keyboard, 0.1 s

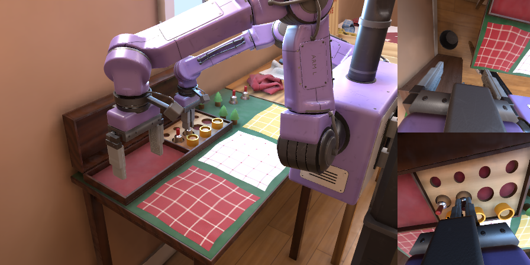R -36 638 1137, 0 100 0, 61 0 80, 12. L -120 424 611, 0 100 0, 61 0 79, 94. Base. Camera 692, 0 51 86, 100 0 0

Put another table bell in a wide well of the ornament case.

R> z16
